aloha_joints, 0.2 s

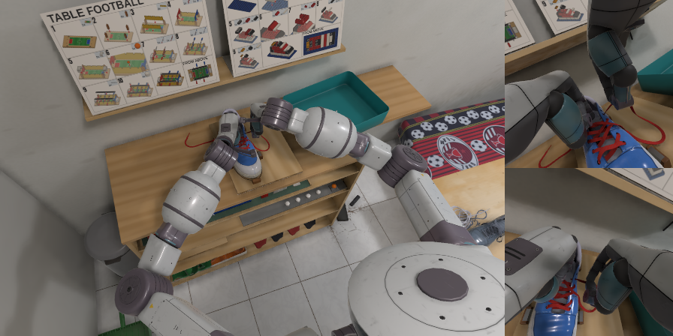R joints 103 24 -60 93 36 -92 74, 884 -16 902, 5 17 -98, 95 -30 0, 0, tips 24 49 134, 28 64 136, 9 56 79. L joints 94 37 -59 98 29 -46 50, 924 43 886, 42 -29 -86, -84 22 -49, 0, tips 29 -55 100, 26 -59 153, 9 -54 93. Torso joints 316. Base. Camera 176 271 1826, 51 -20 -84, -37 -93 0
[1.634, 0.641, -1.038, 1.710, 0.504, -0.798, 0.873, 0.00, 0.029, -0.055, 0.100, 0.026, -0.059, 0.153, 0.009, -0.054, 0.093, 1.794, 0.426, -1.044, 1.625, 0.632, -1.598, 1.292, 0.00, 0.024, 0.049, 0.134, 0.028, 0.064, 0.136, 0.009, 0.056, 0.079, 0.316, 0.000, 0.000, 0.000]

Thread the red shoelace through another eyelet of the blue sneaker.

[1.635, 0.642, -1.038, 1.710, 0.505, -0.796, 0.872, 0.00, 0.029, -0.054, 0.100, 0.026, -0.059, 0.154, 0.009, -0.054, 0.093, 1.799, 0.427, -1.051, 1.624, 0.636, -1.596, 1.297, 0.00, 0.025, 0.060, 0.128, 0.030, 0.054, 0.130, 0.009, 0.055, 0.079, 0.315, 0.000, 0.000, 0.000]
